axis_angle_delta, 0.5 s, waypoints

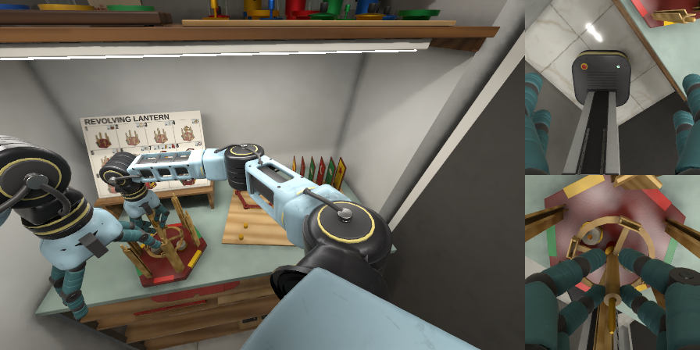R 580 -220 955, 1 -1 -100, -20 -98 0, 9, tips 19 -13 131, 19 13 131, -19 13 131, -19 -13 132. L 404 -80 1114, 0 0 -100, 0 -100 0, 112, tips 19 66 131, 19 -66 131, -19 -66 131, -19 66 131. Base. Head -60 39. Camera 98 -75 1459, 39 -67 -63, -86 -50 0

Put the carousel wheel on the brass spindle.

right position: 0.0 0.0 0.0; gripper: 3.0; thumb: 0.0 -1.0 0.0; index: 0.0 1.1 0.0; middle: 0.0 0.4 -0.3; ring: 0.0 -0.4 -0.4
left position: 0.0 0.0 0.0; rotation: -0.73 -0.67 0.12 0.1
head: 0.1 0.1
